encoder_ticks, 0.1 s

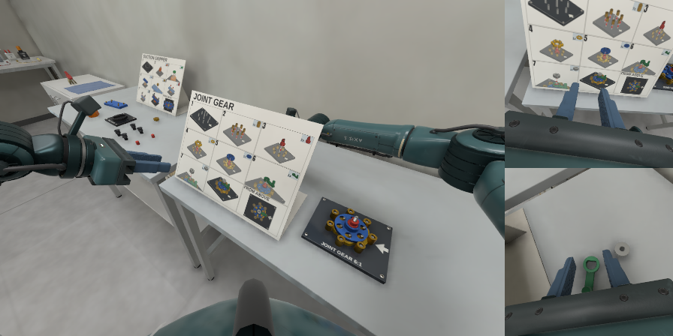R joints 90 27 -103 69 -92 34 9, 684 -85 911, 56 41 -72, 60 -80 1, 44. L joints 24 69 -8 135 -100 61 8, 430 208 1044, 61 -55 -57, -67 -74 0, 32. Torso joints 355. Base. Camera 115 0 1293, 77 0 -64, 1 -100 0
3069,2351,873,2833,998,2435,2149,44,2317,2829,1961,3580,913,2743,2143,32,355,0,0,2048

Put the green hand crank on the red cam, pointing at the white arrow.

3051,2343,876,2816,1002,2424,2130,51,2319,2828,1959,3579,913,2744,2143,32,355,0,0,2048
